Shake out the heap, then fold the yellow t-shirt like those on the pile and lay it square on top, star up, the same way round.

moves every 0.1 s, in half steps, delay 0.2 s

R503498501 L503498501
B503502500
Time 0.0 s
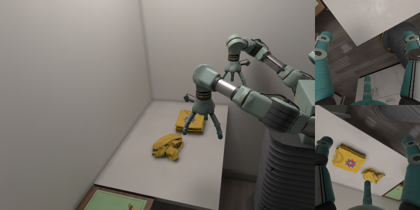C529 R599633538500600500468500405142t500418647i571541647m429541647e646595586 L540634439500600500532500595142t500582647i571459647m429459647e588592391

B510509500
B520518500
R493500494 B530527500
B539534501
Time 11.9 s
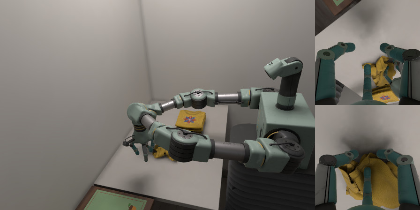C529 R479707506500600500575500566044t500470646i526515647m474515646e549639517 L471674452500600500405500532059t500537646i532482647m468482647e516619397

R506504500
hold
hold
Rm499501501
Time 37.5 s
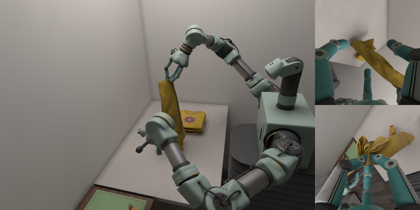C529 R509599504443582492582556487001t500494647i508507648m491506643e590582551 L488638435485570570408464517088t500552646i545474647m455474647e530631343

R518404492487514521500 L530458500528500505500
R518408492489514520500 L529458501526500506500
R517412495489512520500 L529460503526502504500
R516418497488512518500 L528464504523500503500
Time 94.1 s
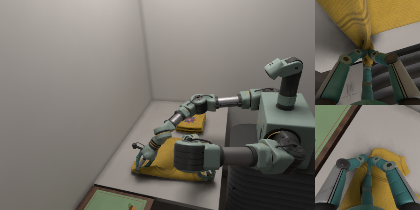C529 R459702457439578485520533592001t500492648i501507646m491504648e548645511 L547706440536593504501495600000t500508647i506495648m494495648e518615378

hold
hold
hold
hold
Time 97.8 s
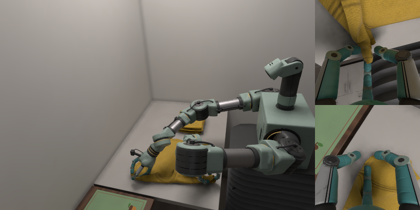C529 R456705449437576484519535592033t500476646i521513647m479512647e548649502 L548704437536593504497497600033t500524647i521488647m479488646e520614374

hold
hold
hold
R513470505499500498500t500493500i506503500m494504500 L499470498498496501500t500507500i506497500m494496501
R522444510498502496500t500487500i511506500m489507500 L496442495496492502500t500515500i513492500m487492501
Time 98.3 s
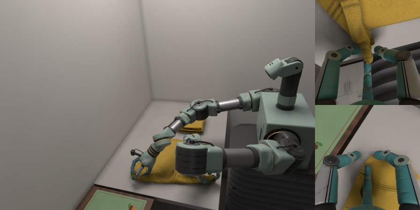C529 R456705449437576484519535592033t500476646i521513647m479512647e548649503 L548704437536593504497497600033t500524647i521488647m479488646e519614375

R528422514498504494500 L491418493497490503500t500515500i514492500m486492500
R531420517499504492500 L489416489495490504500t500510500
R532428519498506490500 L485422489494486502500
R530436524498508490500 L479430487493482503500
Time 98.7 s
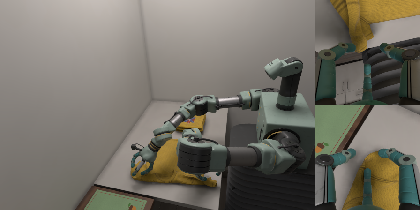C529 R459697451438577484521536591055t500464646i530518647m469518647e548643507 L547695436535594504492498600061t500539647i533481647m467481647e522609372

R530444529495512489500i501500500 L474438485493476505500e527462476
R527446534495516487500 L471444482492470508500
R529448538494520485500 L465448480491466508500
R530450540494520485500 L462450477488464507500
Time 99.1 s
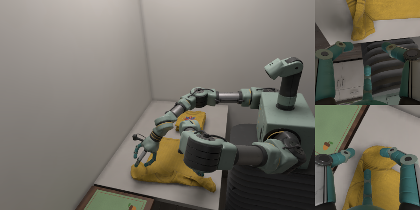C529 R464686455442580486528536589058t500463646i532519647m468519647e548634512 L543683434532595505481501598067t500541647i536479647m464480646e527602367

R529454544494520485500 L455452476488464507500
R529454548494522485500 L450454475489464509500e517494473
R531458552494522485500 L446456475489462509500
R532460554494522485500 L443458474489462509500
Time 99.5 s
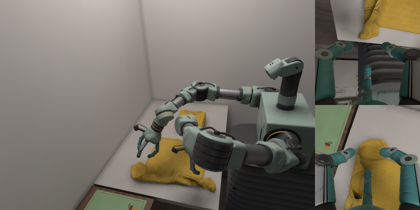C529 R468678462448584489541536584058t500463646i532518647m468519647e550627517 L535675429527596505460506592067t500541647i536479647m464480646e532596362

R530464557493522483500 L442460477489460509500
R532468560495524483500 L441466479489460509500e502500495
R532474560495524483500 L442470486488460512500e498502501
R532478560495524483500 L443472487489460511500
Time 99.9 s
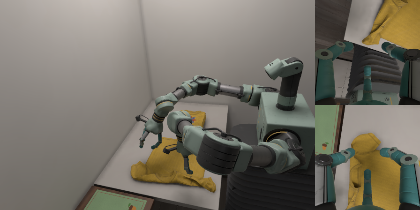C529 R473672471454589493555535576058t500463646i532518647m468519647e552621523 L525668425521598505440509579067t500541647i536479647m464480646e535594357

R531484558493526483500 L445474493489460509500
R531484558493530483500 L446476497492460508500
R531488558493534483500 L446480501492460508500
R529490559495536483500 L446480501494460507500
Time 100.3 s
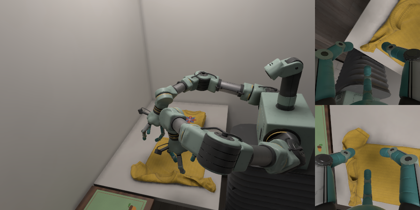C529 R478669481463593496569531565058t500463646i532518647m468519647e555617528 L514664422514599503422510562067t500541647i536479647m464480646e535594357

R529492559496536484500 L447480503496458506500
R529492559496538484500 L445482504496458506500e483510520
R531492558496538484500 L446484506496460506500e481512521
R529492559495536483500 L447484507496460506500
